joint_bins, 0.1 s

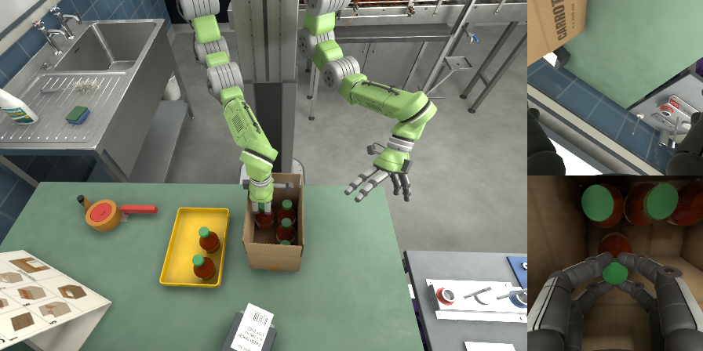R joints -22 23 57 15 39 -117 64, 586 8 141, 0 0 -100, 100 -4 0, 4, tips 19 -10 145, 18 10 145, -18 9 145, -18 -9 144. L joints 27 -12 78 45 60 -102 -56, 612 334 229, 57 -24 -79, -28 84 -46, 126, tips 19 100 127, 18 -102 129, -18 -100 130, -18 102 129. Torso joints 827. Base. Camera 1001 63 897, -57 -6 -82, -4 100 -5

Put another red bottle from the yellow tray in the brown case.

128 128 126 128 127 130 127 0 128 127 128 128 130 129 128 130 129 128 126 129 128 128 128 128 128 128 128 255 128 128 128 128 128 128 128 128 128 128 128 128 128 128 128 128
